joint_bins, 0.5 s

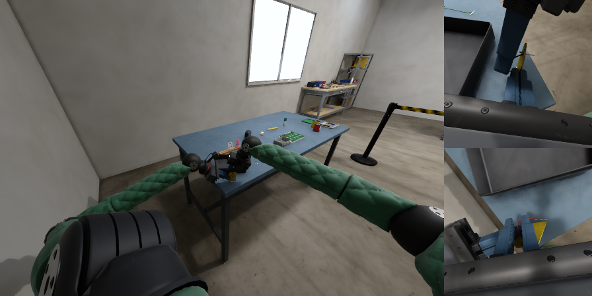R joints 81 -13 -88 81 -93 65 42, 564 521 64, -14 46 -87, 73 -54 -41, 13. L joints -34 50 38 133 -103 54 -30, 539 515 45, 73 -38 -56, -57 -80 -20, 1. Torso joints 563. Camera 118 77 550, 58 66 -48, 75 -66 0

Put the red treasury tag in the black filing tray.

129 127 128 128 128 129 128 3 128 128 128 128 128 128 128 1 128
